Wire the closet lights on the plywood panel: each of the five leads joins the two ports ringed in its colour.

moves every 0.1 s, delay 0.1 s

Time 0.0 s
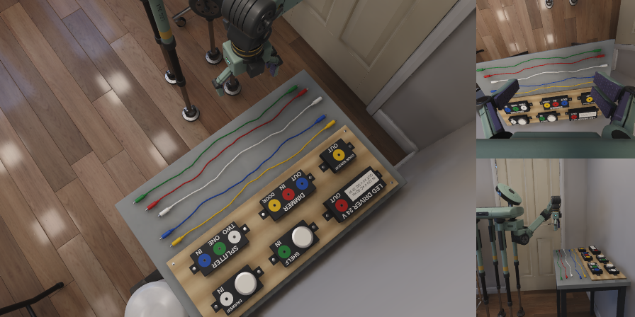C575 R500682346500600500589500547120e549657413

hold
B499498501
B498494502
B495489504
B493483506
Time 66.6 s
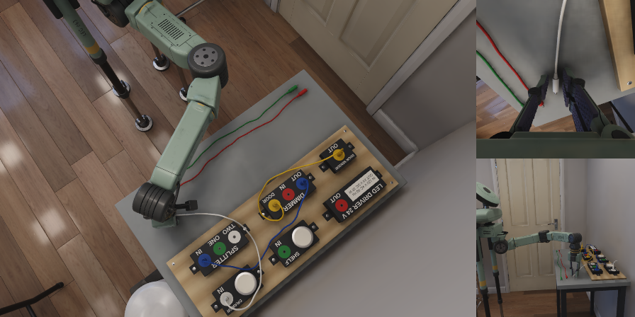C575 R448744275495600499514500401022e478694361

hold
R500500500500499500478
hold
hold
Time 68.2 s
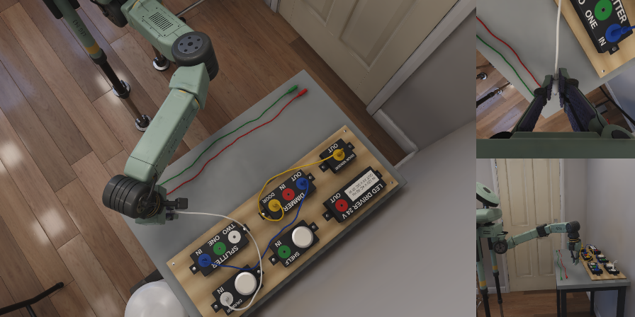C575 R452719275517599499498499400010e471680359

R536444493496521472500
R544460488494521473500
R551474484492521473500e518497519
R555497479489520473500e534523519
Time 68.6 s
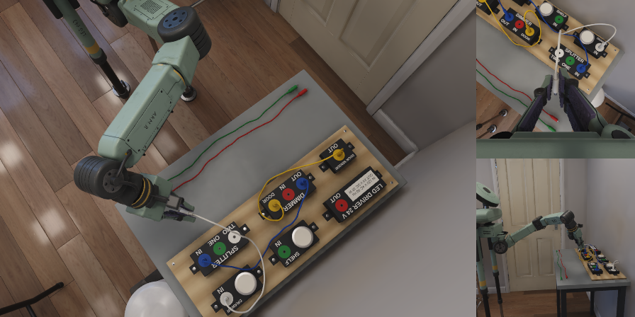C575 R468698271552584482468500405010e467665364

R555520476487520474500e543541521
R546540478487519477500e541543524
R532550483487517481500
R518551489488514485500e524527521
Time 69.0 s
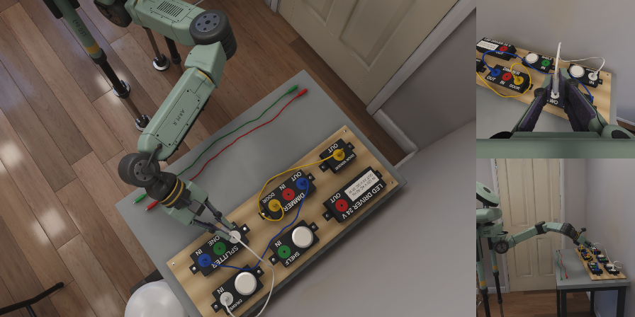C575 R489707262568556453443501418010e482677372

R509546494491511490500e516519516
R504535497495507495500
R502526499497504498500
R501514499
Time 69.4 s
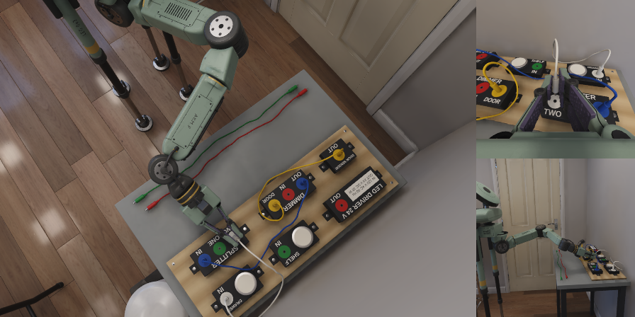C575 R493723260568541439433500426011e489686378

R501506500
hold
hold
hold
R500504501
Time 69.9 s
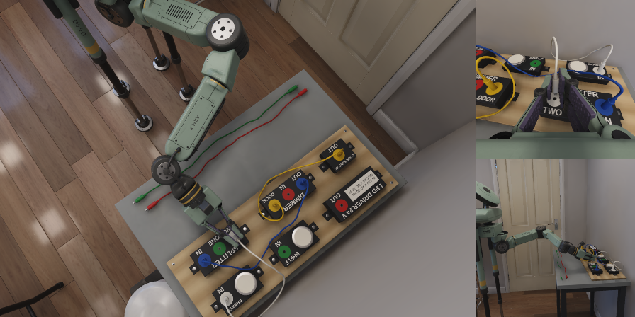C575 R493727259567541438432500427011e490689379

R500509501
R500511501
R500508500
R500505500
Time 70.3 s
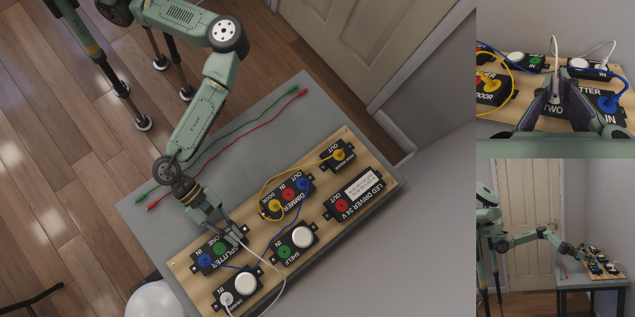C575 R493730260567541438432500427011e490690379

R499504501
R498504502
R496504504501500500500
R494504505
